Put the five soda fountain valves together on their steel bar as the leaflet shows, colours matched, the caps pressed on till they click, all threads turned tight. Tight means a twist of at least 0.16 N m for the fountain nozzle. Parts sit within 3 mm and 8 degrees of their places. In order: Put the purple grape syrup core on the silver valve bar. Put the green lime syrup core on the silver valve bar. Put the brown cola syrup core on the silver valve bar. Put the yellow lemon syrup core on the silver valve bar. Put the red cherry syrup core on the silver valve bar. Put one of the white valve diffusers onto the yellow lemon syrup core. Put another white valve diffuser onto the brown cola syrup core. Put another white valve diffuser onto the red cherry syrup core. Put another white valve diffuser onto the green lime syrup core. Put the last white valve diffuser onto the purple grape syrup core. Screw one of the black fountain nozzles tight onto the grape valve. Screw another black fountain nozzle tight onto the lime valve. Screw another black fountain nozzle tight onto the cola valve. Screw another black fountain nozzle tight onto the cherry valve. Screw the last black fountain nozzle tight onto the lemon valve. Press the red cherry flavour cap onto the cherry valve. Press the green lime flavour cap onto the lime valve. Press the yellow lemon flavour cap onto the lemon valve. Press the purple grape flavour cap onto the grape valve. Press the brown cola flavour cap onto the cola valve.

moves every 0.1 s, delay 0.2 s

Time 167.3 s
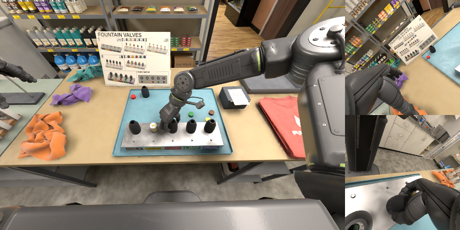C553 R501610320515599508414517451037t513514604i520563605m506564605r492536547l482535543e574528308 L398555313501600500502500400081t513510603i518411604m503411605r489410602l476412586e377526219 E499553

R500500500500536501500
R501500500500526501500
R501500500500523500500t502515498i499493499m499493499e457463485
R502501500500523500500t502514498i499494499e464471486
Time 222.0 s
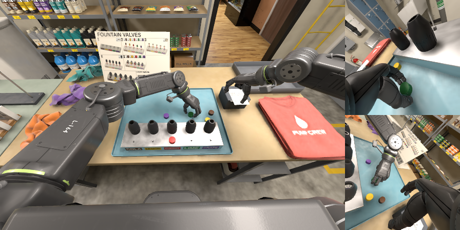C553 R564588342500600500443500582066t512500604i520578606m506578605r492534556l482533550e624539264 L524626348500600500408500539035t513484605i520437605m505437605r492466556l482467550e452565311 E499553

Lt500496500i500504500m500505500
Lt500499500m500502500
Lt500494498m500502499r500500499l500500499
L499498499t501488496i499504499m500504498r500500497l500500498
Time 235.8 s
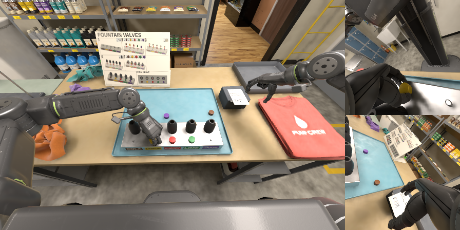C553 R588588343500600500443500582066t512500604i520578606m506578605r492534556l482533550e627545255 L480617306500600500426500567018t513477604i521447605m504446604r492464547l482465543e398562294 E499553

L499500499t501476492i498510497m500510497
L499497500t501477492e500496501
L499496500t501478493i499510497m500509497e500496501
Lt501480494i498509497e500495501
L500497499t500483495m500508497
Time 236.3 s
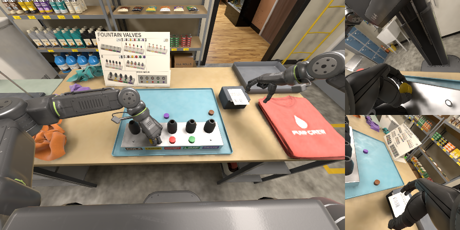C553 R588588343500600499443500582066t512500604i520578606m506578605r492534556l482533550e627545255 L480616306500600500426500567019t514478604i520446605m505446605r492464547l482465543e398562293 E499553

Lt500485495i498508497m500507497
Lt500486496i499507498m500506498
hold
Lt500488497i499506499m500505498
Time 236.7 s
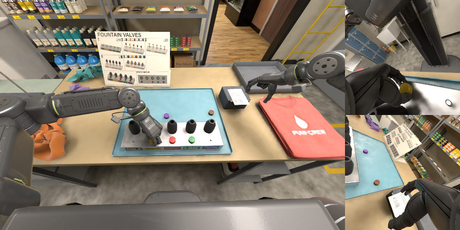C553 R588588343500600500443500582066t512500604i520578606m506578605r492534556l482533550e627545255 L480616306500600500426500567021t514478605i520445606m506445605r492464547l482465543e398561294 E499553

Lt500496499i500502499m500502499
Lt500501500i500499500m500499500
Lt500501500m500499500
L499497499t500501500i499498500m500498500
L499493499t500502500i499498500m500498500
L499487499t500505500i500494500m500495500r500501501l500500501
L499475499t499510500i500488500m500490500r500500503l500501503
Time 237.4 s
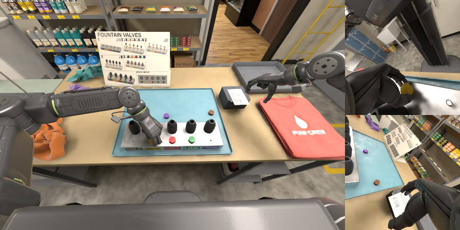C553 R588588343500600500443500582066t512500604i520578606m506578605r492534556l482533550e627545255 L480616306500600500426500567025t514481605i520443606m506442606r492464547l482465543e398561294 E499553

L500463501t499510500i500489500m500489500r500502505
L504456514499496500500t499506500r500501503l501501504e504476506
L509456530499490500500l500500503e511470512
L515469549500485500500r500500502e519477516
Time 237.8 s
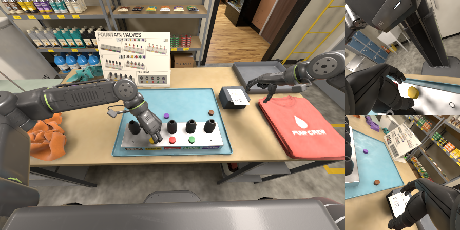C553 R588588343500600500443500582066t512500604i520578606m506578605r492534556l482533550e627545255 L480604308500600500425500566047t513491605i520431606m506431606r492466552l482466546e398556294 E499553

L519484561500481500500l500500501e526488519
L522495568500479499500e532496521
L521502568501478500500r500500502l500500501
L518514559501481500500
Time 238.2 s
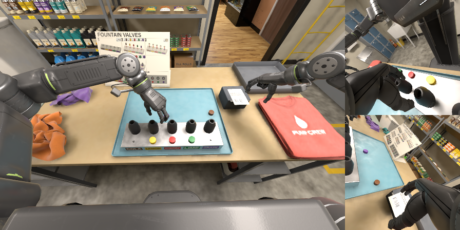C553 R588588343500600500443500582066t512500604i520578606m506578605r492534556l482533550e627545255 L486596324500600499414500552049t512491605i520430606m506430606r492466553l482466548e403550299 E499553

L514525545502485500500
L508531526r500501501l501501501
L503528512502496500500
L499520503
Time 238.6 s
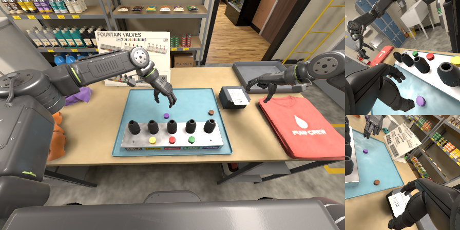C553 R588588342500600500443500582066t512500604i520578606m506578605r492534556l482533550e627545254 L492602345500600499405500532049t512491605i520430606m506430606r492466555l482466550e416553306 E499553

L499511499
hold
hold
L499501499
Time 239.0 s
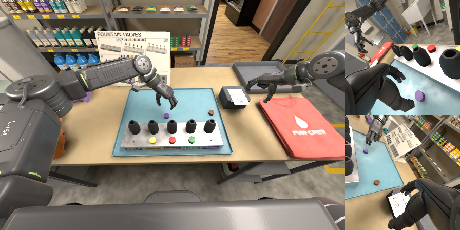C553 R588588342500600500443500582066t512500604i520578606m506578605r492534556l482533550e627545255 L493608346500600499405500531049t512491605i520430606m506430606r492467556l482467550e417556306 E499553

hold
L499500499
L499502499t500498500i500502500m500503500
L499514499t500496500i500504500m500505500e502505500
